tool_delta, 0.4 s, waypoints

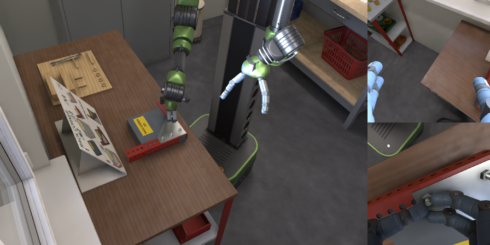R -11 1165 1073, 0 100 -1, 18 -1 -98, 0, tips 0 -9 128, 12 12 131, -12 3 127. L 234 795 815, -27 77 -59, -85 11 52, 126, tips 0 75 145, 12 -74 147, -12 -74 147. Base. Camera 1229, 3 74 67, 100 -4 0

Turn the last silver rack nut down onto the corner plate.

R503494501501500627501t500506497i500492496m500500500 L500500500500500500500 B500500500
